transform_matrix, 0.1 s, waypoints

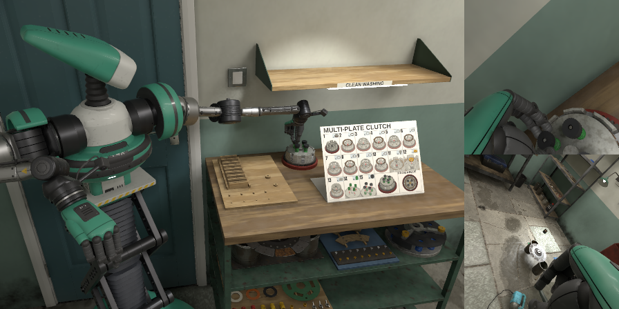R 485 -202 278, 13 2 -99, 97 21 13, 5, tips 15 32 125, 16 61 126, 7 43 74, -10 40 66, -21 39 59. L 109 870 103, -1 0 -100, 84 -54 -1, 17, tips 15 -30 125, 24 -61 126, 6 -62 126, -10 -41 65, -21 -39 59. Base. Camera 1076 -389 801, -67 59 -44, 66 75 0
right matrix: -0.212 0.968 0.133 0.485 0.977 0.211 0.019 -0.202 -0.010 0.134 -0.991 0.278; gripper: 0.005; thumb: 0.015 0.032 0.125; index: 0.016 0.061 0.126; middle: 0.007 0.043 0.074; ring: -0.010 0.040 0.066; little: -0.021 0.039 0.059
left matrix: 0.542 0.840 -0.012 0.109 0.840 -0.542 -0.001 0.870 -0.007 -0.010 -1.000 0.103; gripper: 0.017; thumb: 0.015 -0.030 0.125; index: 0.024 -0.061 0.126; middle: 0.006 -0.062 0.126; ring: -0.010 -0.041 0.065; little: -0.021 -0.039 0.059
base: 0.000 0.000 0.000

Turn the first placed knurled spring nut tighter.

right matrix: -0.221 0.966 0.133 0.485 0.975 0.220 0.023 -0.203 -0.007 0.135 -0.991 0.278; thumb: 0.015 0.033 0.125; middle: 0.006 0.043 0.074
left matrix: 0.545 0.839 -0.005 0.110 0.839 -0.545 -0.003 0.870 -0.005 -0.003 -1.000 0.103; gripper: 0.000; thumb: 0.021 -0.071 0.104; index: 0.020 -0.039 0.117; middle: 0.005 -0.041 0.115; ring: -0.010 -0.041 0.061; little: -0.020 -0.040 0.054
